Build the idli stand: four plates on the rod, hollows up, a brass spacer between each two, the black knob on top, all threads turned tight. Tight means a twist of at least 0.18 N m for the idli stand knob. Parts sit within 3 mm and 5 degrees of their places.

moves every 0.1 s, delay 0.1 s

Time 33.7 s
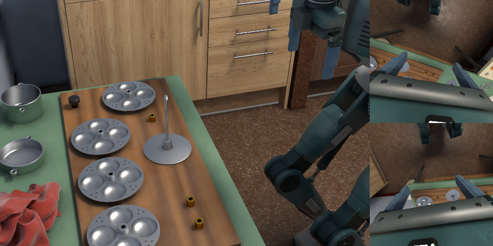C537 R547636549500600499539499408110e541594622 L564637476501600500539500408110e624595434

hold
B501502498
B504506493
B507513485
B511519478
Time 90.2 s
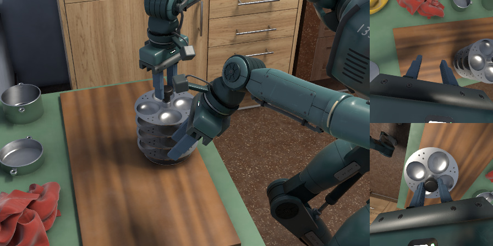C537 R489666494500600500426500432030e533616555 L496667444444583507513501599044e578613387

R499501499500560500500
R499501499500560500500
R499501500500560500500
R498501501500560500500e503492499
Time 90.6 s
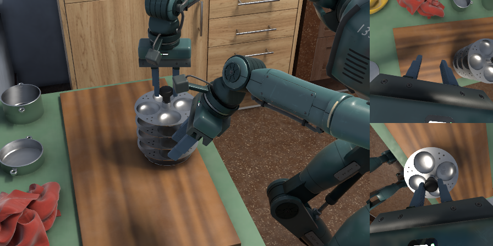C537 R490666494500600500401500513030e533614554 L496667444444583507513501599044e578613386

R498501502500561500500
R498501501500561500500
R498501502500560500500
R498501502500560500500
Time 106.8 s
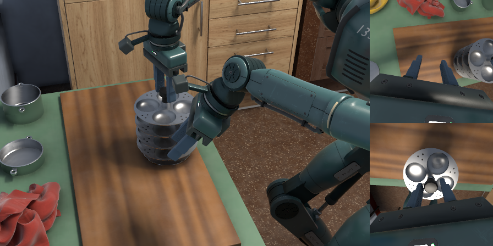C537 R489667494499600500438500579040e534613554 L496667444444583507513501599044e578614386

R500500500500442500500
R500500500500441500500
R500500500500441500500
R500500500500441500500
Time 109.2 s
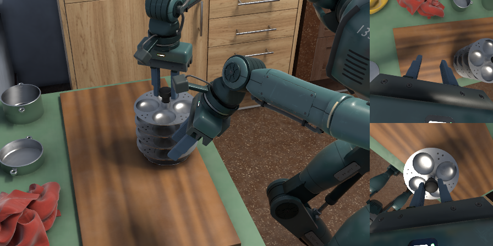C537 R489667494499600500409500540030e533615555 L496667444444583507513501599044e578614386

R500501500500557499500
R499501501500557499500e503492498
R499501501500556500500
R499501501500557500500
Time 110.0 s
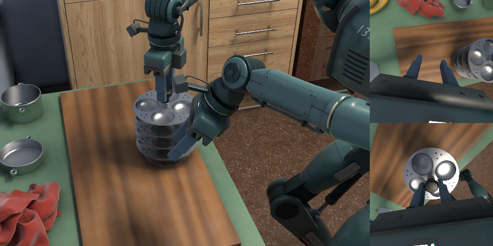C537 R489667493499600500549500587030e535610553 L496667444444583507513501599044e578614386

R500505502500555500500
R500506502500545500500
R500507502501533500500
R500507502501518499500
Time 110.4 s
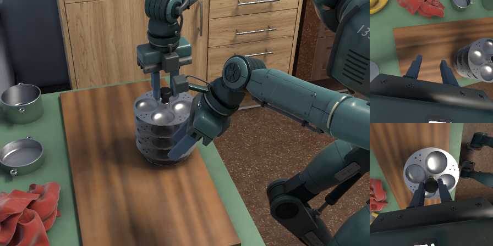C537 R489667493499600499594501534030e536608552 L496667444444583507513501599044e578614386

hold
hold
R501508503501510499500
R501508503501520499500
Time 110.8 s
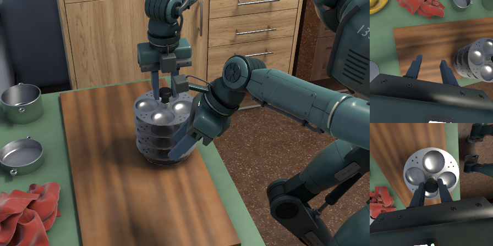C537 R489667493499600499597501523030e536607552 L496667444444583507513501599044e578614386

R501509502501521499500
R501509502501516499500
R501510502501509499500
hold
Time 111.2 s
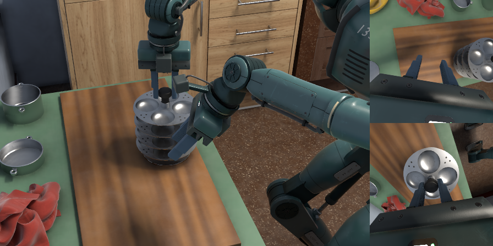C537 R489667493499600499600501497030e537607551 L496667444444582507513501599044e578614386

R501509503501501499500
hold
R501509502501501499526
R501508502
R501503502501500499500
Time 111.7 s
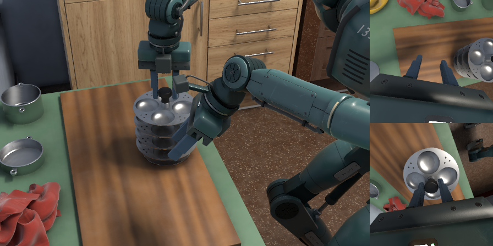C537 R489668494499600499600501495037e537606552 L496667444444583507513501599044e578614386

R500492501500498500500
R500486500500496500500
R500478501500493500500
R502471504500490500500
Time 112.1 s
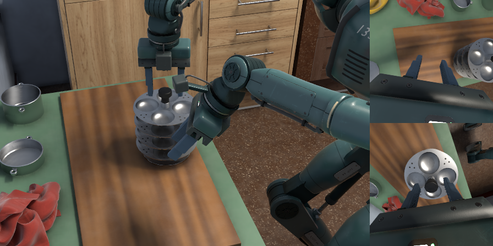C537 R489665494500600500600500499056e537606552 L496667444444583507513501599044e578614387

R508471515500488500500
R515477527500487500500e507478532
R521483537500486500500
R524487542500485499500
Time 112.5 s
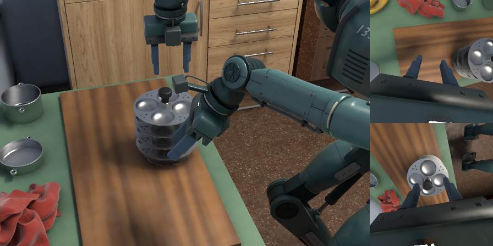C537 R494653502499600500599501517056e540599559 L496667444444583507513501599044e578613386

R523490540500486499500
R519492534500489499500
R513494524500492500500
R508497514501495500500
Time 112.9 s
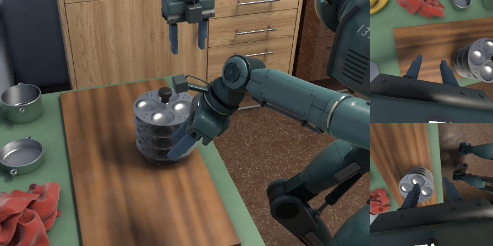C537 R503649517500600499594501535056e544594578 L496667444444583507513501599044e578613386

R504499506
hold
R500500500500500499500
R500500500
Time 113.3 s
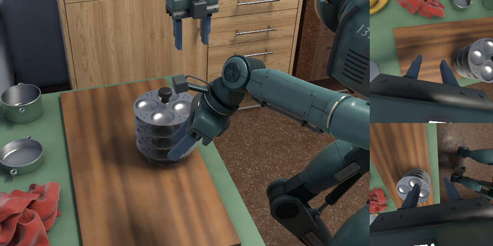C537 R504649520500600500593500538056e546593582 L496667444444583507513501599044e578613386

hold
hold
hold
hold
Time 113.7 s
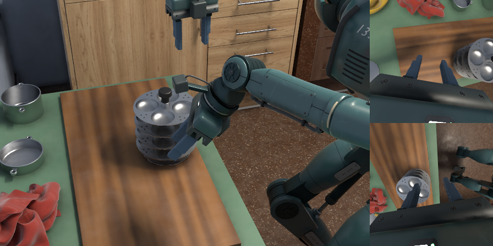C537 R505649520500600500593500538056e546593582 L496667444444583507513501599044e578613386

hold
hold
hold
hold
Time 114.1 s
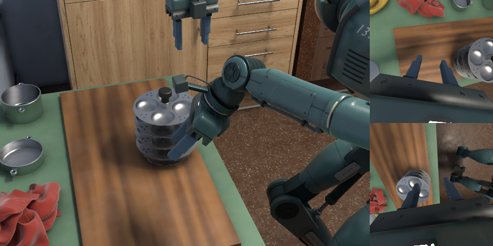C537 R504649520500600500593500538056e546593582 L496667444444583507513501599044e578613386

done
